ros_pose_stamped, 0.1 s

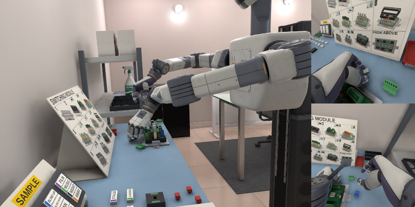R 515 -298 164, 13 49 -86, 97 -26 0, 10, tips 15 29 124, 15 65 126, 6 44 75, -10 40 66, -22 39 60. L 562 -156 16, 23 -19 -96, -64 -77 0, 11, tips 15 -28 124, 15 -65 125, 6 -43 74, -10 -41 66, -22 -39 59. Base. Camera 560 860 351, -11 -98 -18, -99 12 -6
right_pose: {position: {x: 0.5154, y: -0.2977, z: 0.1639}, orientation: {x: -0.766, y: -0.588, z: -0.208, w: 0.158}}
right_gripper: {position: 0.0104}
right_thumb: {thumb_x: 0.0154, thumb_y: 0.0291, thumb_z: 0.1241}
right_index: {index_x: 0.0148, index_y: 0.0653, index_z: 0.1259}
right_middle: {middle_x: 0.0063, middle_y: 0.0438, middle_z: 0.0745}
right_ring: {ring_x: -0.0101, ring_y: 0.0400, ring_z: 0.0660}
right_little: {little_x: -0.0216, little_y: 0.0394, little_z: 0.0596}
left_pose: {position: {x: 0.5621, y: -0.1558, z: 0.0160}, orientation: {x: 0.931, y: -0.333, z: 0.140, w: 0.052}}
left_gripper: {position: 0.0110}
left_thumb: {thumb_x: 0.0150, thumb_y: -0.0285, thumb_z: 0.1243}
left_index: {index_x: 0.0151, index_y: -0.0655, index_z: 0.1250}
left_middle: {middle_x: 0.0062, middle_y: -0.0434, middle_z: 0.0741}
left_ring: {ring_x: -0.0099, ring_y: -0.0405, ring_z: 0.0657}
left_little: {little_x: -0.0216, little_y: -0.0392, little_z: 0.0591}
base: {forward: 0.0000, left: 0.0000, turn_left: 0.000}

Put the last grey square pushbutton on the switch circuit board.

right_pose: {position: {x: 0.5154, y: -0.2979, z: 0.1640}, orientation: {x: -0.765, y: -0.588, z: -0.209, w: 0.157}}
right_thumb: {thumb_x: 0.0156, thumb_y: 0.0294, thumb_z: 0.1241}
right_index: {index_x: 0.0146, index_y: 0.0646, index_z: 0.1259}
right_middle: {middle_x: 0.0059, middle_y: 0.0435, middle_z: 0.0738}
right_ring: {ring_x: -0.0101, ring_y: 0.0399, ring_z: 0.0658}
right_little: {little_x: -0.0209, little_y: 0.0396, little_z: 0.0590}
left_pose: {position: {x: 0.5623, y: -0.1556, z: 0.0148}, orientation: {x: 0.931, y: -0.333, z: 0.140, w: 0.052}}
left_gripper: {position: 0.0099}
left_thumb: {thumb_x: 0.0150, thumb_y: -0.0311, thumb_z: 0.1243}
left_index: {index_x: 0.0150, index_y: -0.0638, index_z: 0.1249}
left_middle: {middle_x: 0.0058, middle_y: -0.0431, middle_z: 0.0736}
left_ring: {ring_x: -0.0099, ring_y: -0.0406, ring_z: 0.0653}
left_little: {little_x: -0.0209, little_y: -0.0390, little_z: 0.0584}
